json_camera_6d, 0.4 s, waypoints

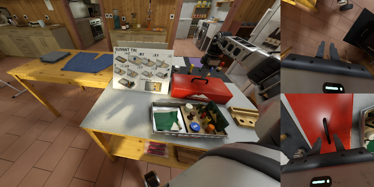R 406 -122 611, 0 73 68, -20 67 -71, 40. L -425 186 218, 0 73 68, 3 68 -73, 18. Base. Head -24 43. Camera 472, 0 -73 -68
{"right": {"position": [0.406, -0.122, 0.611], "rotation": [0.979, 0.143, -0.146, -0.205, 0.669, -0.714], "gripper": 0.040}, "left": {"position": [-0.425, 0.186, 0.218], "rotation": [1.000, -0.019, 0.018, 0.026, 0.682, -0.731], "gripper": 0.018}, "base": [0.000, 0.000, 0.000], "head": [-0.424, 0.750]}

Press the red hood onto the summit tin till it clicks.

{"right": {"position": [0.407, -0.085, 0.643], "rotation": [0.979, 0.143, -0.146, -0.205, 0.669, -0.714], "gripper": 0.040}, "left": {"position": [-0.425, 0.186, 0.218], "rotation": [1.000, -0.019, 0.018, 0.026, 0.682, -0.731], "gripper": 0.018}, "base": [0.000, 0.000, 0.000], "head": [-0.424, 0.750]}
